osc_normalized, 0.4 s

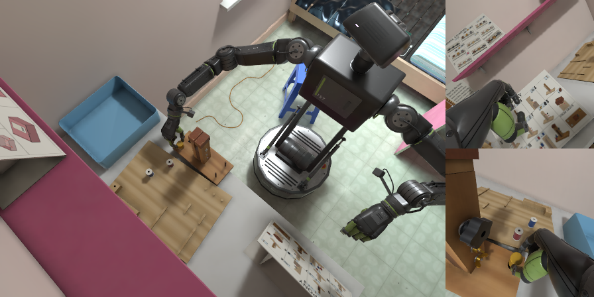R 571 -419 66, -1 35 -94, 100 3 0, 14, tips 15 27 124, 15 66 125, 7 45 63, -10 43 56, -22 42 51. L 476 295 331, 42 -11 -90, -87 24 -44, 8, tips 18 -31 106, 18 -64 108, 6 -44 74, -9 -40 66, -21 -39 59. Base. Camera 806 50 1261, -27 -23 -93, -67 75 1

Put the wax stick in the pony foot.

[0.004, 0.001, -0.054, -0.003, 0.032, 0.000, 1.00, 0.000, 0.000, 0.000, 0.000, 0.000, 0.000, 0.000, 0.000, 0.000, 0.000, 0.000, 0.000, 0.000, 0.000, 0.000, 0.000, 0.000, 0.000, 0.000, 0.000, 0.000, 0.82, 0.000, 0.000, 0.000, 0.000, 0.000, 0.000, 0.000, 0.000, 0.000, 0.000, 0.000, 0.000, 0.000, 0.000, 0.000, 0.000, 0.000, 0.000]
